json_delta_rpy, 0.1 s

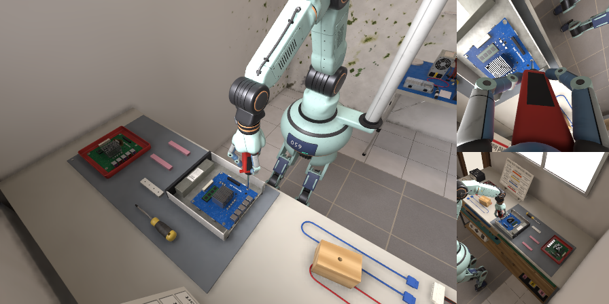R 445 -37 156, -2 3 -100, -45 89 3, 42, tips 0 -26 146, 30 14 147, -22 17 145. Base. Camera 848 213 703, -54 -44 -72, -61 79 -3

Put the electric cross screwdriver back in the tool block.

{"arm": {"position": {"x": -0.3, "y": -0.5, "z": -0.5}, "rotation": {"roll": 0.3, "pitch": -0.3, "yaw": -1.9}, "grip": 0.19}}
